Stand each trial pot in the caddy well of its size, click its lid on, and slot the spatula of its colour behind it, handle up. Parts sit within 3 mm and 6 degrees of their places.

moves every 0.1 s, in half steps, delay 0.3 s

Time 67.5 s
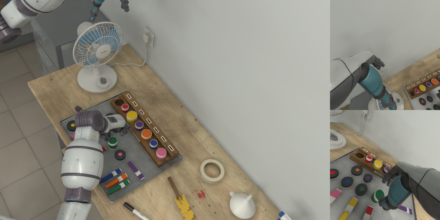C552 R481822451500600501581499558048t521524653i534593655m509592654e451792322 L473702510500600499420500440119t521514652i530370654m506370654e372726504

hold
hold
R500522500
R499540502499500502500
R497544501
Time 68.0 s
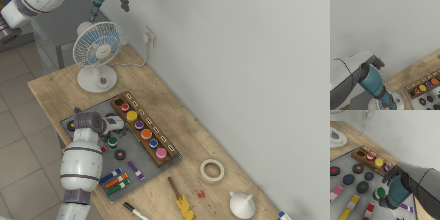C552 R481823451500600500581500558048t521524653i534593655m509592654e451792321 L473702510500600499420500440119t521514652i530370654m506370654e372726504

R500526500
R501512498
hold
R500500500
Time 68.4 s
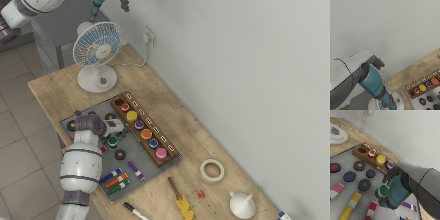C552 R480829451499600500581501558048t521524653i534593655m509592654e449794321 L473702510500600499420500440119t521514652i530370654m506370654e372726504

hold
hold
Rt500503500i500496500m500497500
Rt500505500i500494500m500496500
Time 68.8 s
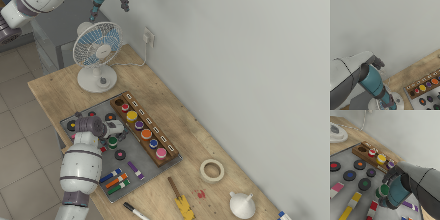C552 R480831451499600500581501558048t521524653i534593655m509592654e449795321 L473702510500600499420500440119t521514652i530370654m506370654e372726504

Rm500496500
Rt500504500i500494499m500496500
Rt500504500i500494499m500496500
Rt500499500i500499500m500496500
Rt500502500m499500500
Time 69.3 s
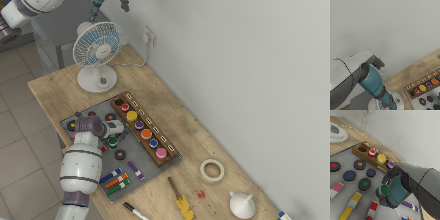C552 R480831451499600500581501558039t521528653i534587655m509588654e449795321 L473702510500600499420500440119t521514652i530370654m506370654e372726504

Rt501507498i499497499m499498499
Rt501513498i499494499m500496499
Rt501510498i499495499m500496499
R500492500i499494499m500496499
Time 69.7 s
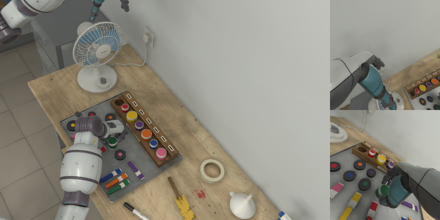C552 R480831451499600500581501558038t521528653i534586655m509586654e449795321 L473702510500600499420500440119t521514652i530370654m506370654e372726504

R501478503m500495499
R502458508e514482511
R500438519t500510499e520476524
R500426538t500511498m500495498e521474546
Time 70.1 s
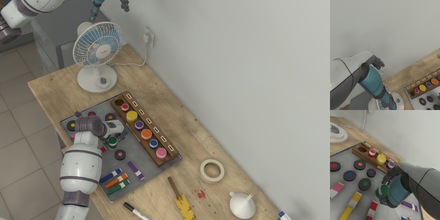C552 R480830451499600500581501558035t522530653i533586655m509586654e449795321 L473702510500600499420500440119t521514652i530370654m506370654e372726504

R500430561t501512497i500493498e518478570
R502442581t501513497m500494498
R503460595
R504476601
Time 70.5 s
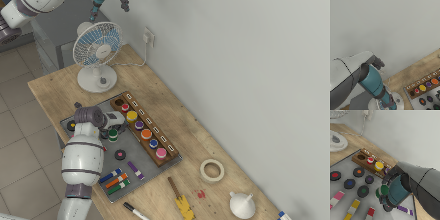C552 R481818456499600500581501558035t521530653i533585655m509585654e452791325 L473702510500600500420500440119t521514652i530370654m506370654e371726504

R505488604501500498500
R503496603
R502500604e487478595
R504500605
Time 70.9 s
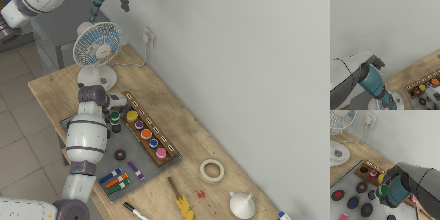C552 R481811472498600500581502558035t521530653i534585654m509585654e453787345 L473702510500600499420500440119t521514652i530370654m506370654e372726504

R505504604
R502520593
R503536577
R503546553
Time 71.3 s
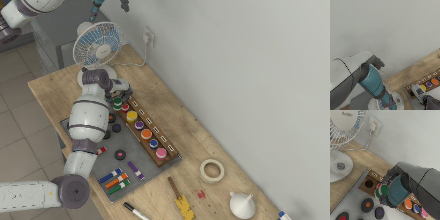C552 R482810496499600499581502558035t521530653i534585654m509585654e451783365 L473702510500600500420500440119t521514652i530370654m506370654e372726504

R502542527
R502530508
R501516498
R501506498
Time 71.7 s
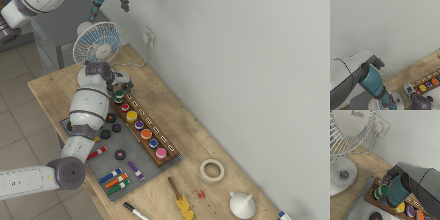C552 R482817510499600499581502558035t521530653i534585654m509585654e445780380 L473702510500600499420500440119t521514652i530370654m506370654e372726504

hold
hold
hold
hold
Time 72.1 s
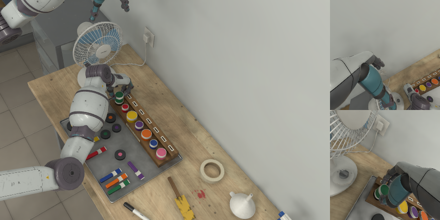C552 R483820510499600500581501558035t521530653i534585654m509585654e444781381 L473702510500600500420500440119t521514652i530370654m506370654e372726504

R500506500498500499500
R501512503496500500500t502513498i498493499
R499516502
R501516503
R500522500
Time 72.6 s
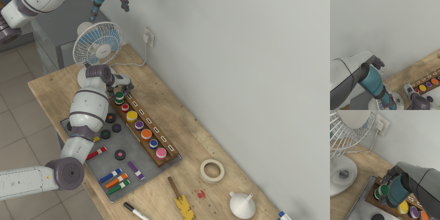C552 R483820510500600500581501558035t521530653i534585654m509585654e444782381 L473702510500600499420500440119t521514652i530370654m506370654e372726504

R500528500e498504499
R498526499
R500522500
hold
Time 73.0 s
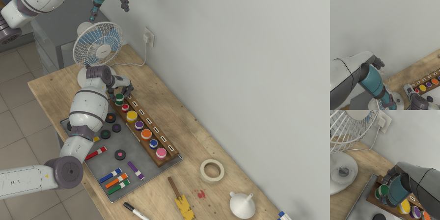C552 R483824511499600498581502558035t521530653i533585655m509585654e443782382 L473702510500600499420500440119t521514652i530370654m506370654e372726504

R500506500
hold
hold
Rt501507499i500496499m500497499
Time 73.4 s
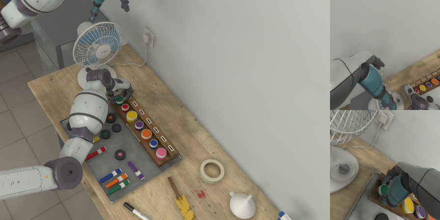C552 R483828511499600498581502558035t521530653i533585655m509585654e443783381 L473702510500600500420500440119t521514652i530370654m506370654e372726504

Rt500499500i500499500m500499500
Ri500501500m500501500
hold
Rt500499500i500502500m500502500
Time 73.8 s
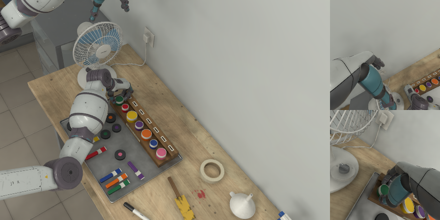C552 R483829511499600498581502558035t521530653i533585655m509586654e443783381 L473702510500600499420500440119t521514652i530370654m506370654e372726504

hold
Rt500495500i500506500m500505500
Rt500493500i500508500m500508500
Rt500491500i500510500m500510500
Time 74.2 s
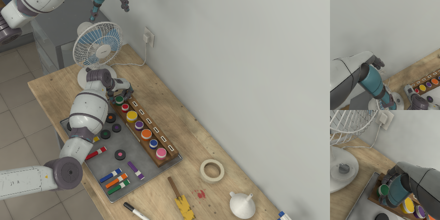C552 R483829511499600498581502558038t521528653i534587655m509587654e442783381 L473702510500600499420500440119t521514652i530370654m506370654e372726504

Rm500506500
Ri500507500m500503500
hold
Ri500503500
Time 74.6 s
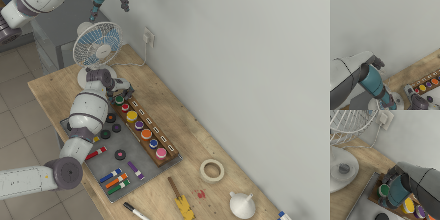C552 R483829511499600498581502558049t521523653i534592655m509593654e442783381 L473702510500600499420500440119t521514652i530370654m506370654e372726504

hold
R500492500i500502500
R500476500
R490462494500496500500i500499500
R470460480500488500500i500498500
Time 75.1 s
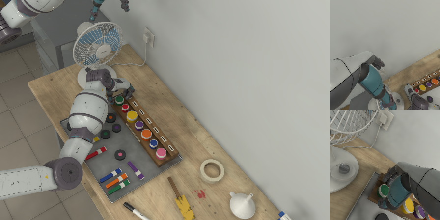C552 R483828511500600498581501558060t521518653i534599655m509598654e443783381 L473702510500600499420500440119t521514652i530370654m506370654e372726504

R444470461500480500500
R422480443500472500500e520526428
R408488435499466502500e519528418
R403494432501464503500e515526418
